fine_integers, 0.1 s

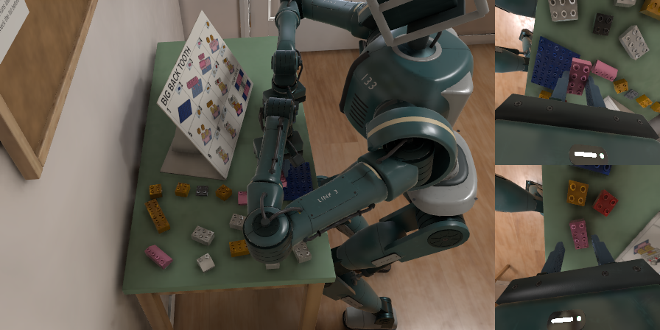R 306 -112 782, -1 0 -100, 84 54 -1, 51. L 308 104 806, 0 1 -100, 94 35 1, 30. Base. Camera 268 843 1694, 10 -65 -76, -99 -12 -3
30613,-11200,78215,-15014,-27568,97,5142,30811,10369,80647,-17940,-25783,-118,3045,0,0,0

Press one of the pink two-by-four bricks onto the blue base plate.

30593,-11201,78166,-14999,-27576,89,5142,27396,9270,79178,-20376,-23924,-117,1952,-10,-4,1
